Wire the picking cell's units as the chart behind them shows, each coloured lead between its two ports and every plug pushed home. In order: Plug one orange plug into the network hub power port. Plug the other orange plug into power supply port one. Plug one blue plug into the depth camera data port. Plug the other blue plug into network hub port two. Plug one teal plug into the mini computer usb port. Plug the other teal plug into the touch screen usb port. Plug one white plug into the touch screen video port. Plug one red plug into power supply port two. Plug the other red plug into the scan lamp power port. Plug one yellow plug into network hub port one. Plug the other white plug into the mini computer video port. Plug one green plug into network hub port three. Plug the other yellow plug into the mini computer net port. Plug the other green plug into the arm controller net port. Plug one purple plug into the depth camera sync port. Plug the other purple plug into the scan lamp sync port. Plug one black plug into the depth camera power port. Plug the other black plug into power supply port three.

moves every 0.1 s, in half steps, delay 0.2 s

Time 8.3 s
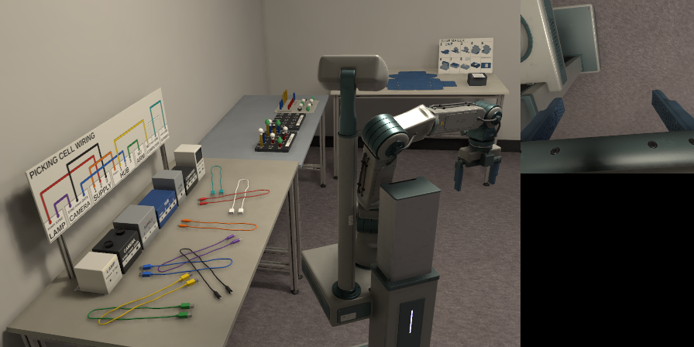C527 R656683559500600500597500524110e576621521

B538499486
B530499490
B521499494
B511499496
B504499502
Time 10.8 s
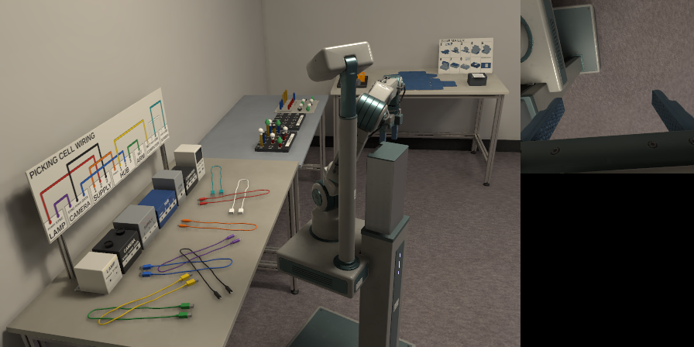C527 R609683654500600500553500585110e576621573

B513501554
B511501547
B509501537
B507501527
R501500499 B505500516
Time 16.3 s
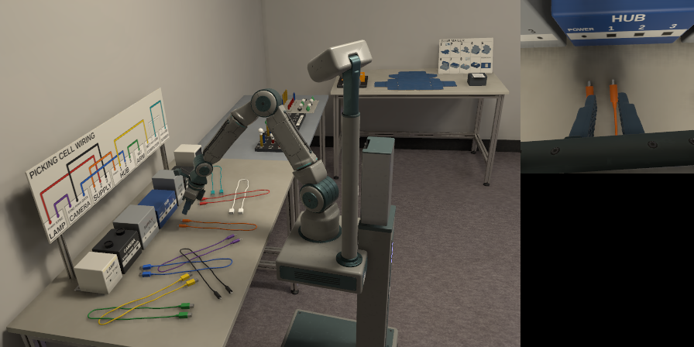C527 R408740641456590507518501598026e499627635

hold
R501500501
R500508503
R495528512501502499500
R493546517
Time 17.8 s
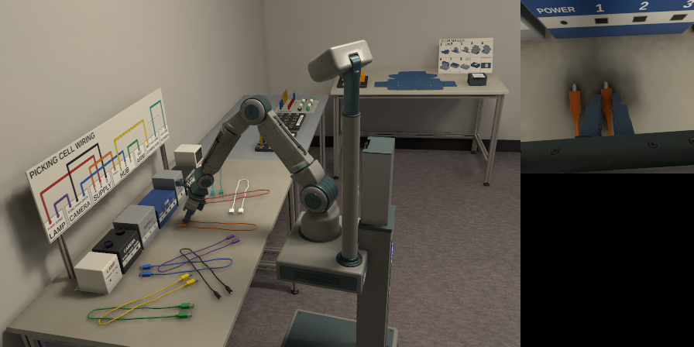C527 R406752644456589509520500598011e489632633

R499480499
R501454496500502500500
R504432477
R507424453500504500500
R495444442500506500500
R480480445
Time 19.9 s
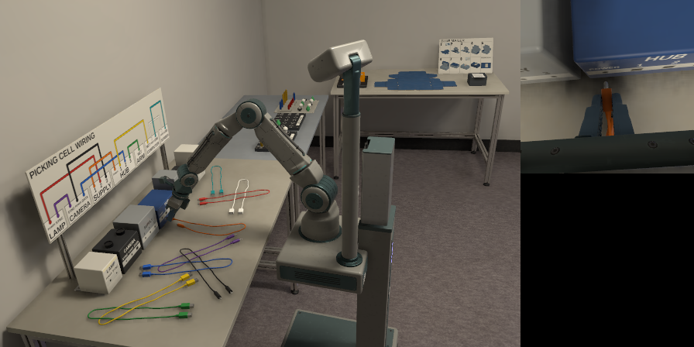C527 R392744636455589511524500597011e485634628

R499500501
R492500503
R485498505
R485498505
R487500502
R490500502
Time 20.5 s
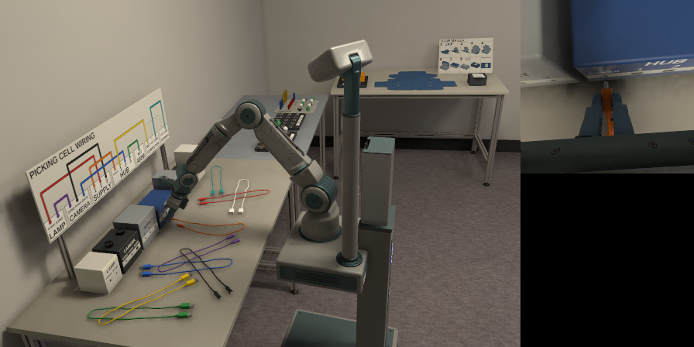C527 R390744637455589511524500597011e484635629

R489498503
R485500505
R482500505
R476500506
R472500507
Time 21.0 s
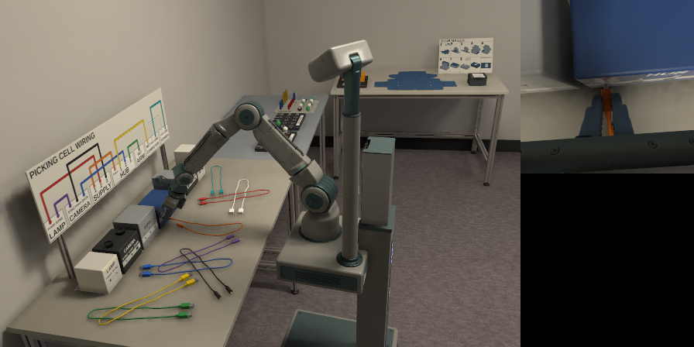C527 R388744637456589511524500597011e482637630

R479500505
R479500505
hold
hold
R490500502
R499498501
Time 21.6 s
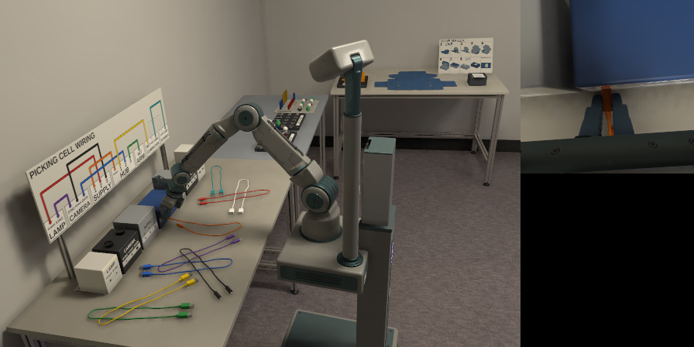C527 R387744638457590511525500597011e481638631

R501498501
hold
hold
R500498500501500501514
hold
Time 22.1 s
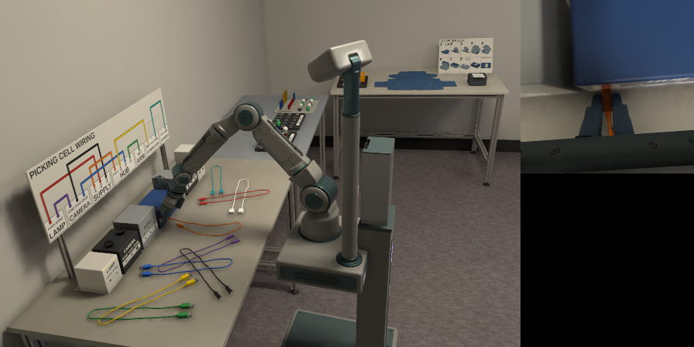C527 R387744638455589511524500597011e482637630

hold
hold
R503496500
R514478496
R526460491500504500500
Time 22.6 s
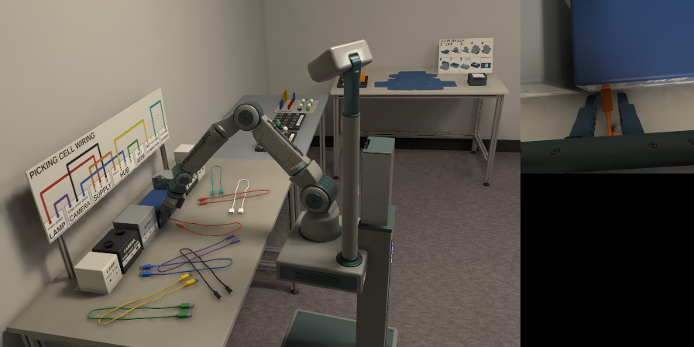C527 R387744638455588512524500597025e482636630

R547454483499522499500
R562462478499540499500
R565488475499552499500e527466425
R557516478500554500500e506486430
R537538485500540500500e487502448
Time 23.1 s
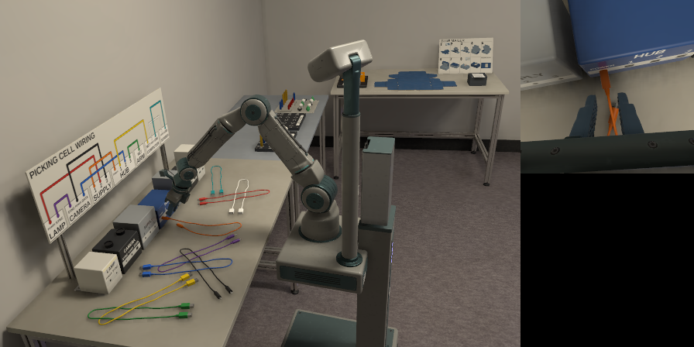C527 R396735635458589518538500592025e490628622

R519540490500520500500e480510469
R510526498499508499500e485508487
hold
hold
hold
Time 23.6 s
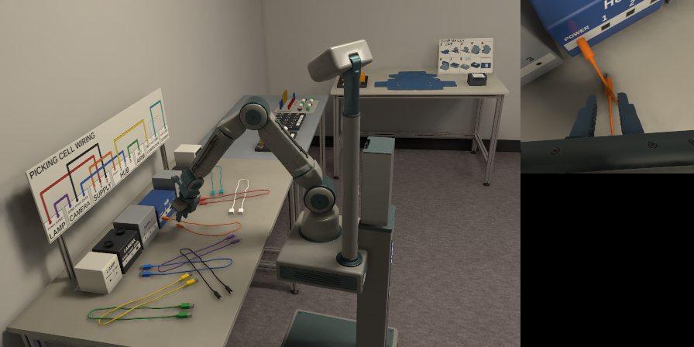C527 R405742631465589529564500577025e488628610

R512510489500500500489
R526520477
R534532471
R531540474
R520542483
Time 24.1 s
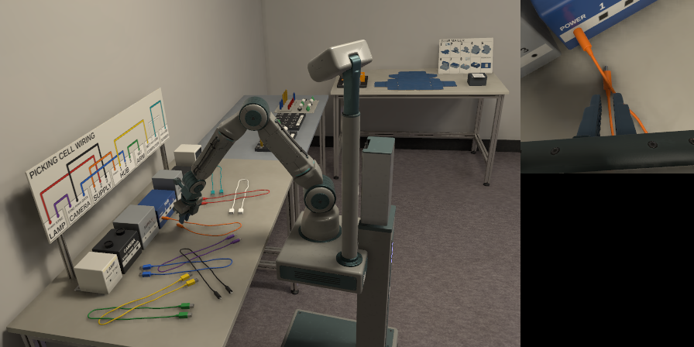C527 R408744629465589528564500577014e489627608

R508532494
R501518501501500501500
hold
R500502500
hold
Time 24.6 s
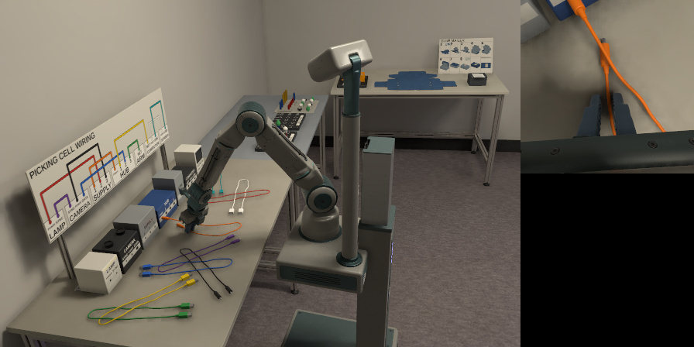C527 R412753625465589529564500577014e485630600

R500502500500500497486
hold
R500502500500500500500
hold
hold
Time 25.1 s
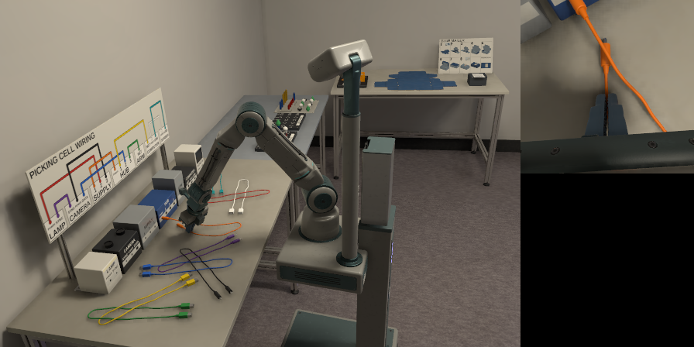C527 R412753625465589529564500577002e485630600

hold
hold
R501502496
R499502486
R498502472
R496500462
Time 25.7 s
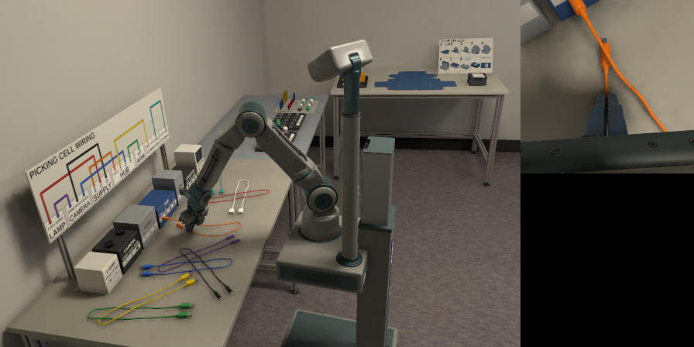C527 R412753625465589529564500577002e485630600

R498500458
R495500461
R495500466
R497498476
R499500489
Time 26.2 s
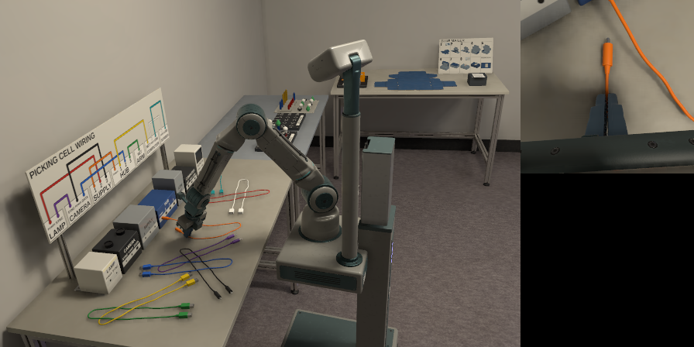C527 R411753616465589529564500577002e486630596

hold
R500500503
hold
hold
hold
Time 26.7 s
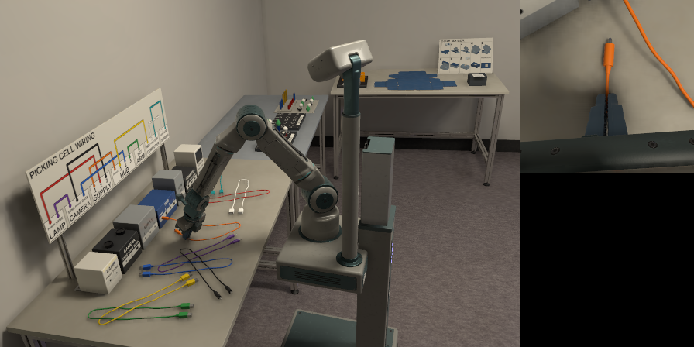C527 R411753613465589529564500577002e486630594

hold
hold
R500500500500500500524
hold
hold
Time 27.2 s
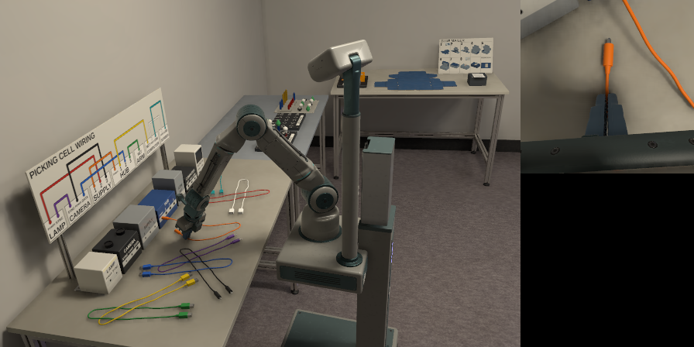C527 R411753614465589529564500577003e486630594

hold
R495486506
R485464514
R473458524
R464470532
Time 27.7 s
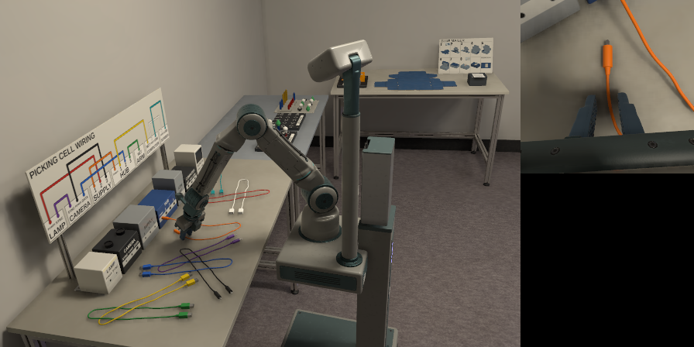C527 R410751614465589529564500577026e486630595

R466486529
R483494517
hold
hold
hold
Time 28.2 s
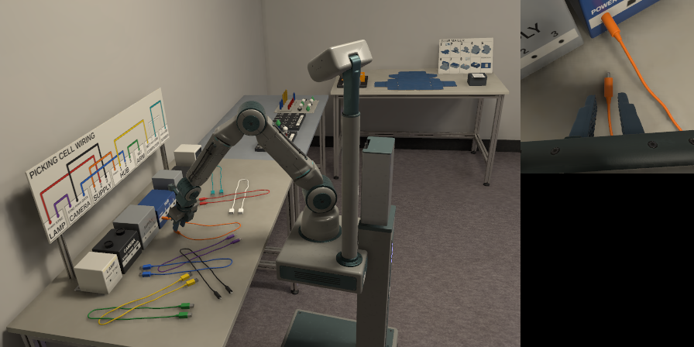C527 R404745620465589529564500577026e486629602

R488516511500508500500
R479530521499514499500
R480538520499510499500e465528506
R489534512499506501500e475522501
R499520504e486512498
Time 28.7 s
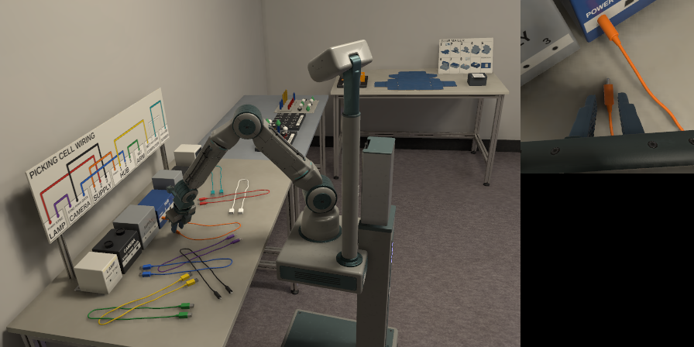C527 R400750623468590531569500573026e481634603

R499508501
hold
hold
R500500500500500500474
hold
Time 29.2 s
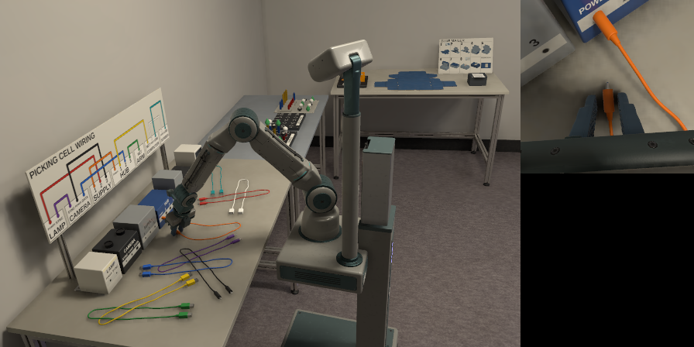C527 R400753623467589531569501572026e479635603

R500500500
hold
R500488500500498500500
R500464500
R501438487500490500500
R501418463500474500500
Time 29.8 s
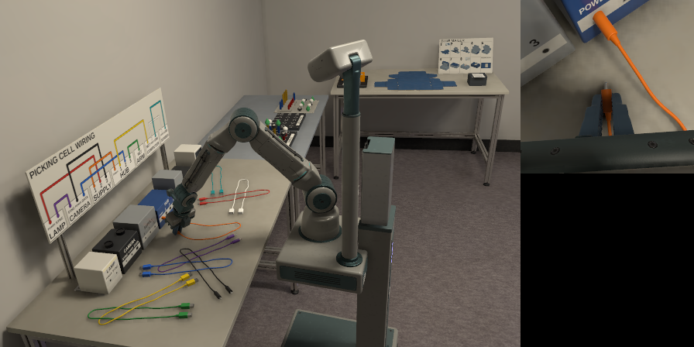C527 R400752623467589531569500572011e479635603

R502426432501460499500
R501452402501452499500
R490486400500452500500
R472512417500458500500
R453534453500470500500
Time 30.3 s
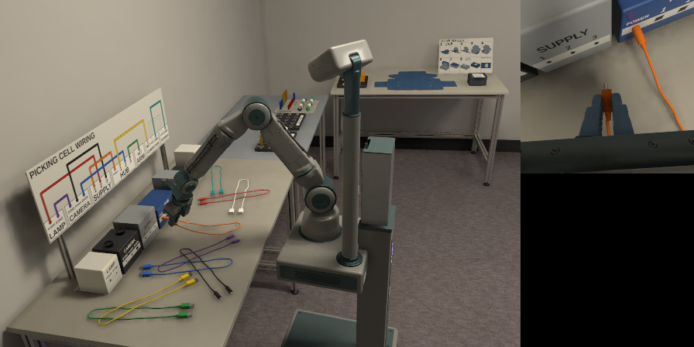C527 R400735607459589520544500590011e491626605

R436546488500482500500
R435540509499490501500
R450522514
R471506509
R487502502
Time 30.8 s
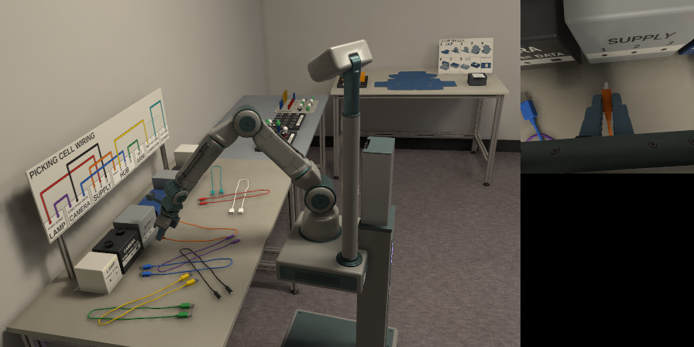C527 R388743600456589511525500597011e480634607

hold
hold
hold
R492500506
R485500508
R483502507
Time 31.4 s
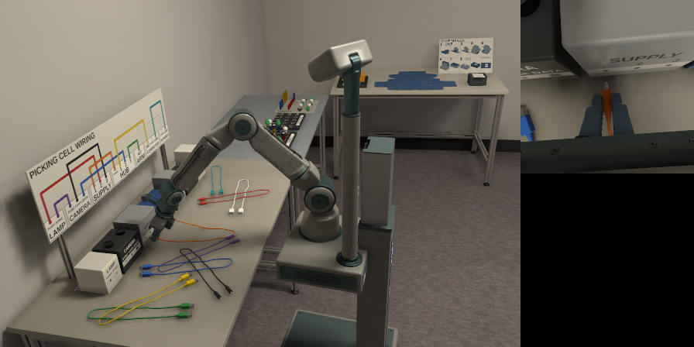C527 R384744601456589511524500597011e477636608

R489500503
R490498502
R490500502
R489502503
R485500505
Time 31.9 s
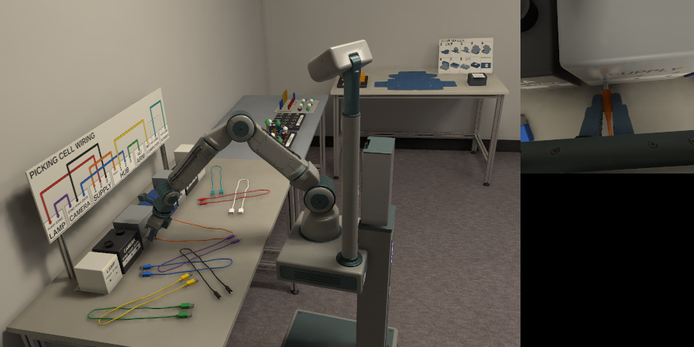C527 R380744602456589511525500597011e475638609

R478500507500500500500
R475500507
hold
R485500505
Re495506506
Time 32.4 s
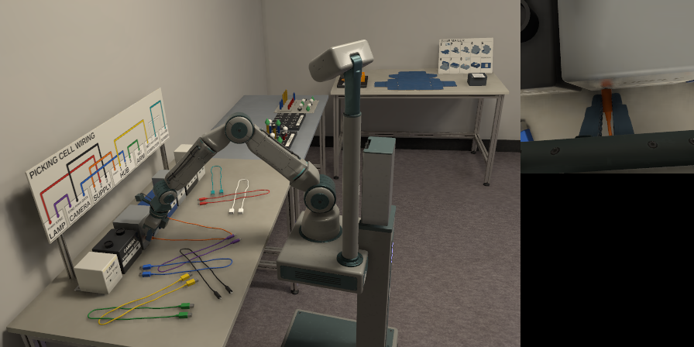C527 R378744602457590511524500597011e473640611

hold
hold
R495498503
R501498501
R503498500
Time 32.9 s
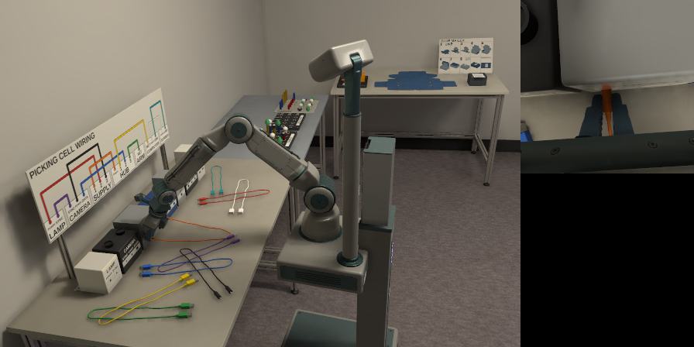C527 R378744602458590511524500597011e473641612

hold
hold
R501498501501500499518
hold
hold
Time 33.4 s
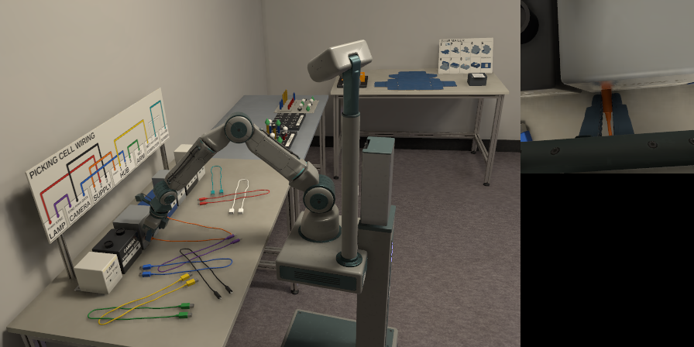C527 R378744603456589511524500597023e474640611

hold
R507488495
R516468491
R525450472500496500500
R531446444499488499500
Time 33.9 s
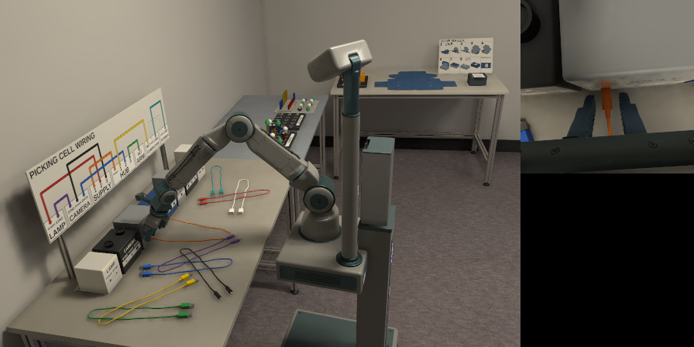C527 R379742602457589511524500597029e474639611

R529456413498476496500
R523478392500466494500
R515506390500464494500
R510532399500466494500
R506546427501474496500
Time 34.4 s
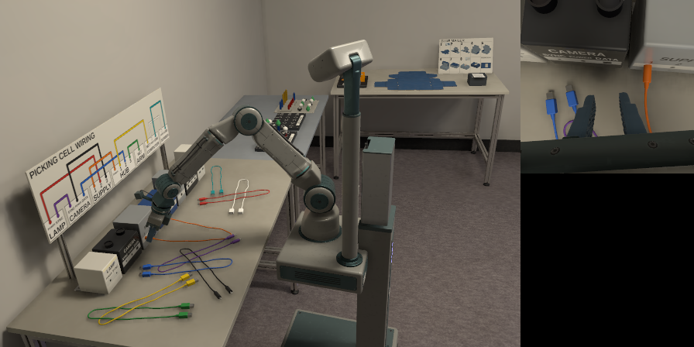C527 R386733579458591501502500600029e480634608

R505548461500486497500
R502534486
R501516499
hold
hold
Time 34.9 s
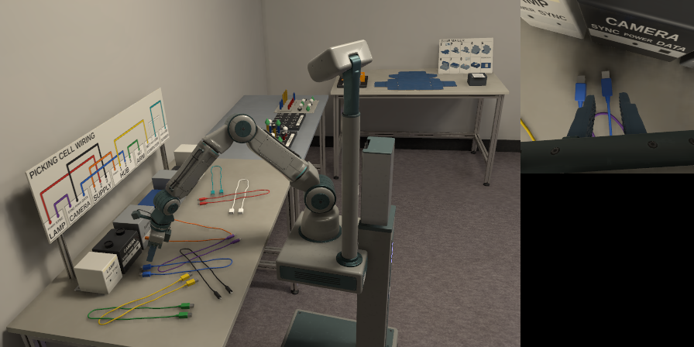C527 R387742569460592496490500599029e475638604

hold
R486520498500498500500
R474540496
R476550497
R487542499500500503500e477524496
